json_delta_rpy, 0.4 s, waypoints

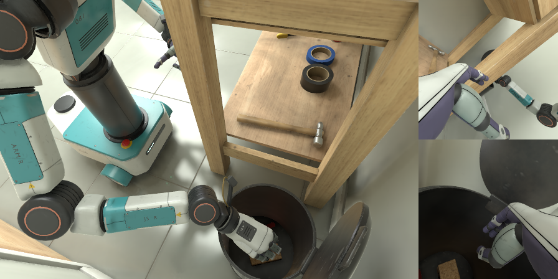R 677 -240 311, 26 12 -96, 95 -21 24, 28, tips 15 26 122, 21 69 124, 4 69 123, -12 70 119, -27 73 107. L 240 122 476, 0 -100 0, -100 0 0, 93, tips 15 10 122, 24 -103 119, 6 -105 123, -8 -31 78, -19 -32 71. Camera 674 -381 1018, -32 44 -84, 91 40 -13

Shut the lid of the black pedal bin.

{"right": {"position": {"x": -0.8, "y": -0.1, "z": 6.5}, "grip": 0.35, "thumb": {"thumb_x": -0.1, "thumb_y": -3.1, "thumb_z": 0.0}, "index": {"index_x": 0.0, "index_y": 3.2, "index_z": -0.4}, "middle": {"middle_x": 0.0, "middle_y": 3.7, "middle_z": 0.0}, "ring": {"ring_x": 0.0, "ring_y": 3.3, "ring_z": 0.1}, "little": {"little_x": -0.2, "little_y": 1.8, "little_z": 0.2}}, "left": {"position": {"x": -0.1, "y": 0.0, "z": 0.1}, "thumb": {"thumb_x": 0.1, "thumb_y": -0.7, "thumb_z": 0.0}, "index": {"index_x": -0.1, "index_y": -0.1, "index_z": -0.2}, "middle": {"middle_x": -0.1, "middle_y": -0.2, "middle_z": 0.0}, "ring": {"ring_x": 0.0, "ring_y": 0.0, "ring_z": -0.6}, "little": {"little_x": 0.3, "little_y": -0.2, "little_z": 0.4}}}
